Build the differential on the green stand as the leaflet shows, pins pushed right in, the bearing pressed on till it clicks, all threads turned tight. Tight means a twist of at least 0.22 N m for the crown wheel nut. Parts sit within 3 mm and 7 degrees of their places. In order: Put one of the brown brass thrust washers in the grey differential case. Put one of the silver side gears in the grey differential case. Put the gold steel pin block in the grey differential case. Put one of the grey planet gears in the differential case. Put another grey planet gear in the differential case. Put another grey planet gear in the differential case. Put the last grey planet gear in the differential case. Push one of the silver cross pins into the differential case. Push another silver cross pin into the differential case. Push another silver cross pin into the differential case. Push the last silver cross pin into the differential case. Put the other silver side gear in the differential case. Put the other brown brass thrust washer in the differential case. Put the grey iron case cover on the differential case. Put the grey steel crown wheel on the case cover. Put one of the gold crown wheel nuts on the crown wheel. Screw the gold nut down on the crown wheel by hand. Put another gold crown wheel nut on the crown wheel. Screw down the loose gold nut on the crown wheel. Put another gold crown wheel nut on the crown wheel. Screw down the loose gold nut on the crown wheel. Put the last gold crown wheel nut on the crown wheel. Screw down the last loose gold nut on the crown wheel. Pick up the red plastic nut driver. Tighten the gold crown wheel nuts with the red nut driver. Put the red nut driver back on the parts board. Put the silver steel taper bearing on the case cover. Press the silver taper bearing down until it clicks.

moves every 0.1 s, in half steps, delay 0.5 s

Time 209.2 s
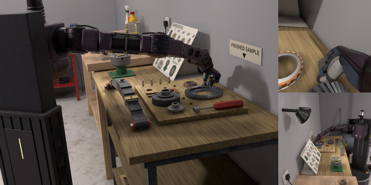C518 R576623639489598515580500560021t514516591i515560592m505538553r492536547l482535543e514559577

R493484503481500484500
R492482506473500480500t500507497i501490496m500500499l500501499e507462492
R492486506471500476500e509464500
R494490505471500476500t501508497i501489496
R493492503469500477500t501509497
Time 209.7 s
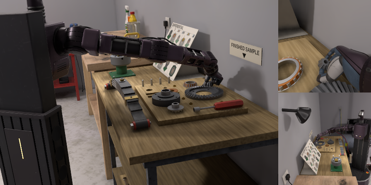C518 R576623639476592532580500560020t514516591i515560592m505538553r492536547l482535543e513563577

R493492503469500477500
R495492503469500477500t500509496
R495494503469500477500
R495496504469500477500
R495496504471500476500
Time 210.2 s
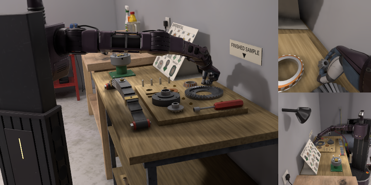C518 R575620640495600507580500560020t514516592i514559592m505538552r492536547l482536543e515555577

R495496503471500476500
R495496503469500477500
R495498503469500477500
R495498503469500477500
R495498503469500477500
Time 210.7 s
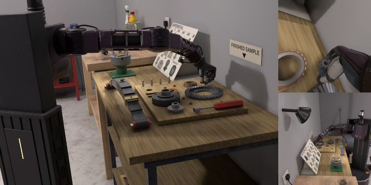C518 R575619640516597480580500560020t514516591i514559592m505538552r492536547l482536543e515553581

R496498502469500477500
R496500502471500476500
R496500502471500476500
R496498502470500479500
R496498502473500480500
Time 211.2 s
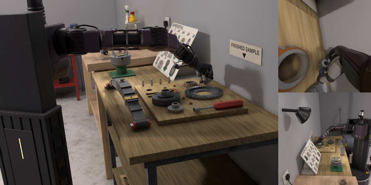C518 R575619640534583455580500560020t514516591i514559592m505538552r492536547l482536543e514554589

R496498500479500484500e490508534
R497498499489500490500
hold
hold
R497498499500500500500
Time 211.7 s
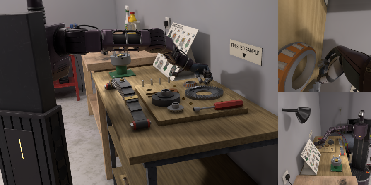C518 R575618640548560436580500560020t514516591i514559592m505538552r492536547l482536543e511558599

R496498500t500508496i502490496
R495502503t499507496i501491497
R493504503t499506497i501492498
R490506507
R489504510i501493498
R489504510t500505497
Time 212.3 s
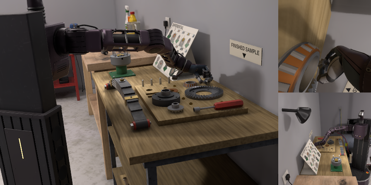C518 R575618640551555433580499560020t514516591i514559592m505538552r492536547l482536542e510558602

R493504508t500503498i501494498
R494502505t500501499i500498499
R496500502t500499500i500501500
Rt500496500i500503500
Rt499494500i499505500
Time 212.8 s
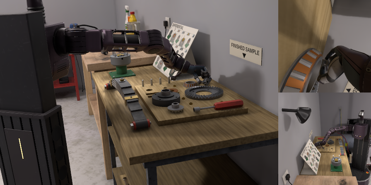C518 R574619642551555433580499560020t512516591i514560592m505538552r492536547l482536543e509559604

Rt499491501i499509499m500499504r500500501l500499503
Rt500496500i499506499m500500505r500498505l501498504
Rt501499500m500499508r500499504l501497504
Rr500497504l500499503
Rm500500502r500498503l500500503
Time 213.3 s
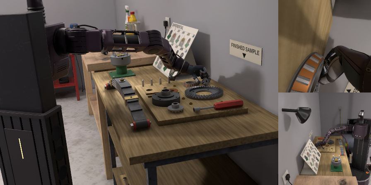C518 R573620643551555433580499560023t512514591i514562592m505538552r492536547l482536543e509559605

Rm500500503l500500503
Rr500500502
Rm500500502
Rm500500501
Rr500501501
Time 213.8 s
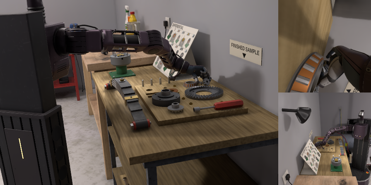C518 R573620642551555433580499560031t512509591i513569592m505537560r492533552l482533548e509559605

R499498498
hold
hold
hold
hold
hold
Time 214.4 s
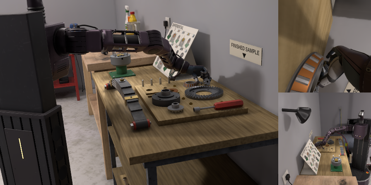C518 R573620642551555433580499560031t512509591i513569592m505537562r492534555l482533550e509559605

R492486506
R486472513
R483460519
R483458519502502499500
R489456519513506498500
R495456518528510498500
R502458514539514497500
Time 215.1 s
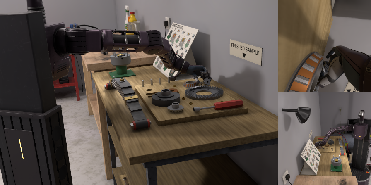C518 R573619643551555433580499560031t512509591i513569592m505537562r492534555l482533550e509559604

R505460511545516496500
R509460509549518496500e508482480
R509462509549518496500
R509462509547518495500
R506466508543516497500
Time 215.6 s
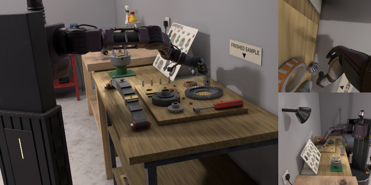C518 R570608648548563439583491556031t512509591i513569592m505537562r492534555l482533550e510553603

R505472506534512497500
R503480505523508498500
R501488502513506498500
hold
R497498499
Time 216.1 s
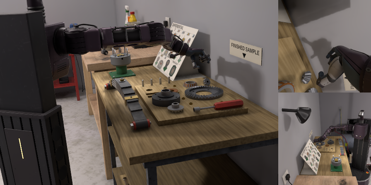C518 R573599652542582462589469533031t512509591i513569592m505537562r492534555l482533550e512550598

hold
hold
B503504496
B508510490
B514519482
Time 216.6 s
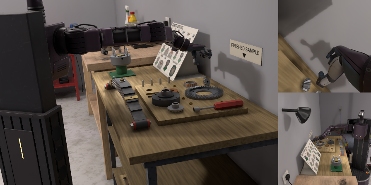C518 R574596653541587472591464523031t512509591i513569592m505537562r492534555l482533550e512549597

B520526475
B526533467
B531538461
B535543456
B539548451
B543552447
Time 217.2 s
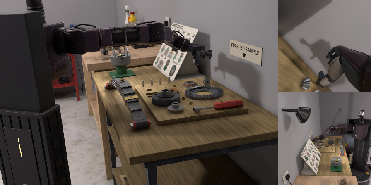C518 R573596652540587471591464520031t512509591i513569592m505537562r492534555l482533550e509549599

B545554445
B546555444
B546556443
B546556443
B545554444
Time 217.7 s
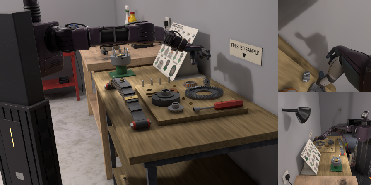C518 R570596649536587466593464507031t512509591i513569592m505537562r492534555l482533550e500549604

B543552447
B540549450
B536544455
B531538461
B526533467
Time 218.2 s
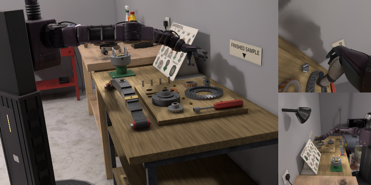C518 R565596645528587459593464488031t512509591i513569592m505537562r492534555l482533550e487549615

B521526474
B515519481
B509512489
hold
hold
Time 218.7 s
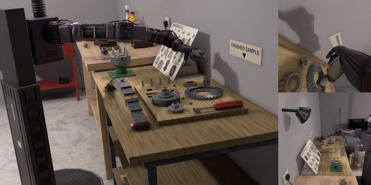C518 R560596642520587455589464472031t512509591i513569592m505537562r492534555l482533550e477550628

hold
hold
hold
hold
hold
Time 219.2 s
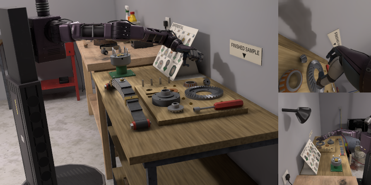C518 R559596642518587454587464467031t512509591i513569592m505537562r492534555l482533550e476549630

hold
R500498500509504491500
R504496498521510483500
R507496497532516474500
R510498497538520468500
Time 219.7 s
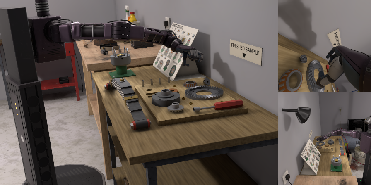C518 R559596642518587454588464467031t512509591i513569592m505537562r492534555l482533550e476549631

R510500497543520464500
R510504497543520464500
R510520497539520466500
R508540498534518470500
R504546500524512480500
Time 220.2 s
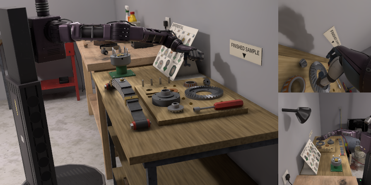C518 R561596642529591469577459451031t512509591i513569592m505537562r492534555l482533550e475551628

R501540502513506489500e503512510
R498522501505502496500e503508507
Re501502502
hold
R498498501
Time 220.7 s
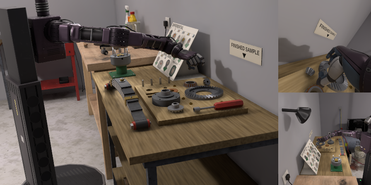C518 R564602642549587491557460428031t512509591i513569592m505537562r492534555l482533550e474555626

hold
hold
hold
hold
hold
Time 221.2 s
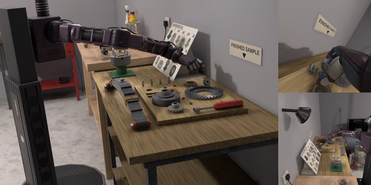C518 R565606642552585493555461426031t512509591i513569592m505537562r492534555l482533550e474557627

Ri500501501
Rt501497506i499505508
Rt501490511i499512512
Rt501484512i500515511
Rt501483507i501512506
Rt501489502i501507501
Rt499495499
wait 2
Rt499511501i500488501
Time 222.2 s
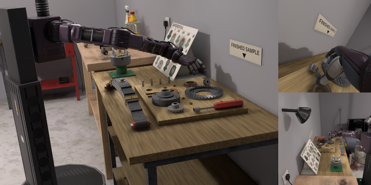C518 R565606642551585493555461426051t514497603i512584604m505537562r492534555l482533550e474557628

Rt500517501
Ri500488501
Rt500512500i500489500
Rt500514500i500488500
Rt500513500i500489500
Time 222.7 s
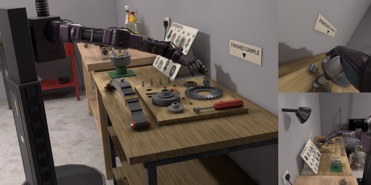C518 R565606642551585493555461426060t513490603i512588604m505537562r492534555l482533550e474557628

Rt500503500i500495500
Rt500504499i501495499m500500499
Rt500501500i500495500m499500500
Rt500503500m499500500
Rt500500501i500499500m500500501
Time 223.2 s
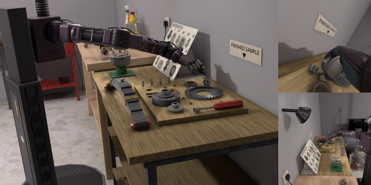C518 R565606642551585493555461426027t513512604i512567605m505537562r492534555l482533550e474557628

Rt500508499i501492499m501500499r500500499l500500499
Rt500502500i500499500m501500500r499500500l500500501
Rt500506499i500494499l501500500
R503504501500498500500t500498500i499503500r500500501l500500501
R512518501502496499500
R519530502502494499500
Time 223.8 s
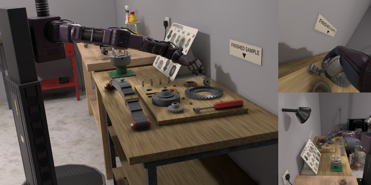C518 R565606642551585493555461426018t513518604i513560605m505536562r492534555l482533550e474557628

R521536503500494500500
R519532502
R513524500499498498500
R511518499
R509518500
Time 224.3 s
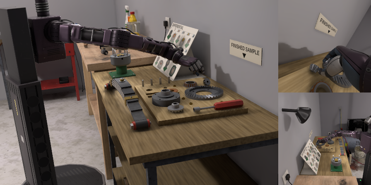C518 R566608642552585494556461427013t513521604i513558605m506536562r492534555l482533550e475558629

R504512500t500504500i500497500
R500506500
Ri500496500
Rt500503500i500496500
R498496501t500503500
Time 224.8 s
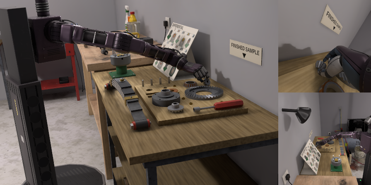C518 R571616642552585496558461428015t513520604i513559605m506536562r492534556l482533550e476564637

Ri500496500
Rt500503500i501496500
Rt500503500
Rt500499500i500499500
Rt500506498i500495498r500500499l501500499
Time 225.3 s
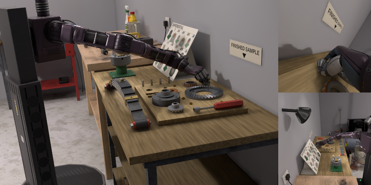C518 R572618642552585496558461428009t513524604i513555605m506536562r492534556l482533550e476565638

Rt501512496i501489496m500500497r500500497l501500498
Rt501516495i502486495
R496488502l501500498
R496472502t501510497i501491497m500500497r500500498l500500498
R496458502500498500500t501504499i501496499r500500498
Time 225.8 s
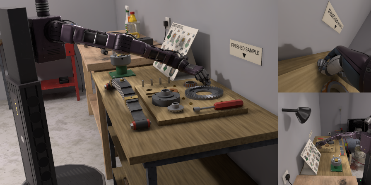C518 R572618642552585496558461428007t513525604i513552605m506536562r492534556l482533550e476565638

R493452503m500500497r500500498l500500498
R489446505498496501500t501507498i501494498m500500497r500500498l500500498
R485438510498492501500t501509497i501492497r500500498
R478424519496486502500t501511497i501490497m500500498r500500498l500501498e488454457
R470408525496482502500t502513496i502489496m500501498r500501498
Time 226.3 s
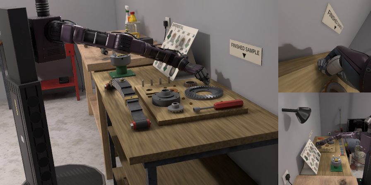C518 R572615642552585496558461428002t513528604i513550604m506537558r492534552l483533547e476563636

R456402532495476503500t501514495i502487495l500501498
R439408540492470502500t502514495i503486494
R422430546490466503500t501515495i502485494r499501499l500501499
R406460549488462503500m500500499
R395484550489460505500
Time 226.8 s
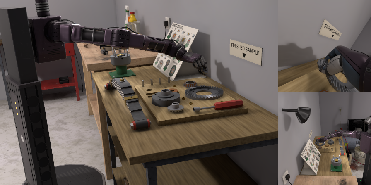C518 R569599645551586498564460434002t513528604i513550605m506537555r492534549l482534545e474553626

R390496553489458505500
R390500553489458505500r500501499
R390500553489458505500
R391500555489456505500
R392500556487452506500
